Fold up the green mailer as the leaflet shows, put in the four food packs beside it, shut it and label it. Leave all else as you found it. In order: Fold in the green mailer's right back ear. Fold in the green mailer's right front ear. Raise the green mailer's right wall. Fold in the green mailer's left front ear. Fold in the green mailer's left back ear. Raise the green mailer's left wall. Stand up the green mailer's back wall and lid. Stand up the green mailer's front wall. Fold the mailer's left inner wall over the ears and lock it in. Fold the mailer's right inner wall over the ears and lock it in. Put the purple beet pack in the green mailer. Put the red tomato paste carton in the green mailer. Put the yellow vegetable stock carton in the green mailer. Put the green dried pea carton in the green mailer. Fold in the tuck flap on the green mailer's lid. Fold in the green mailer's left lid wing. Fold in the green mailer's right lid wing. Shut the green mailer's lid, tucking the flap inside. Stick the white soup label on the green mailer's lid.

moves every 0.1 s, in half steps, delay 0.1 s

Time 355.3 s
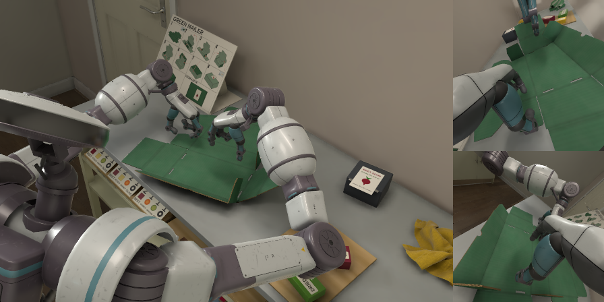C539 R505733537498600500419498559066t524500653i522618655m509554593e559721425 L464757587493599486405498532028t524475634i525409636m509446593e375724524

R480570512 L488506524i500502500
R491562505500498500500 L498502506
R496558502e495518491 L500500500502500501500
R500556500 L500500500t500497500i500503499m500500498
R501554498 Lt500500501i500501500m499500500
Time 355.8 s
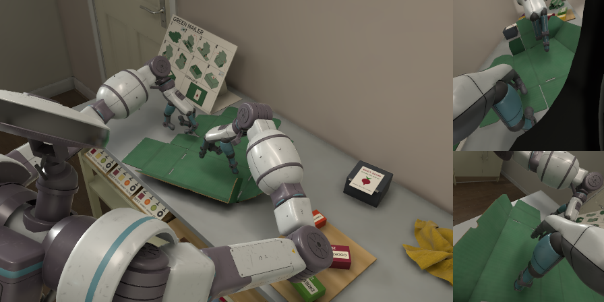C539 R500751540500600499417500556081t521489653i521627654m509554593e554728426 L461759593491598485406497533023t524472633i525413635m509446593e379719526

R498550499 Lt500499500i500499500
R500528500 Lm500500501
Li500499500
hold
hold
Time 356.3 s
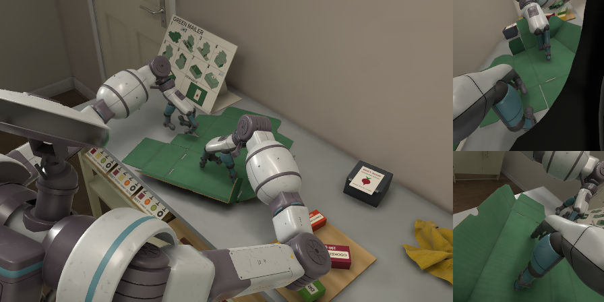C539 R501760540500600499417500556081t521489653i521627654m509554593e553732424 L461759594491598485406497533021t524471633i525413635m508446593e379719526

hold
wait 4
Li504508503m499502491
Li505513494
Li504513494m499502492
Li502513493m500503494
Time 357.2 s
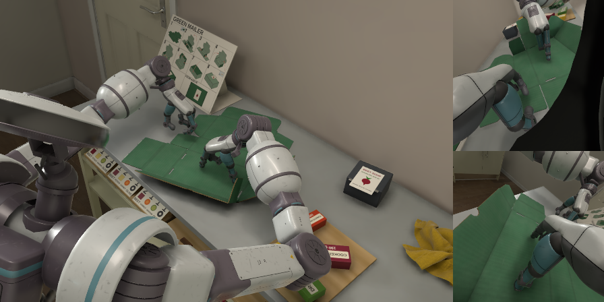C539 R501760540500600500417500556081t521489653i521627654m509554593e553732424 L461759594491598485406497533016t524471633i529420635m508447586e379719526

Li501512492m500502496
Li501511491
Li500510491
Li499509490
Li499508490
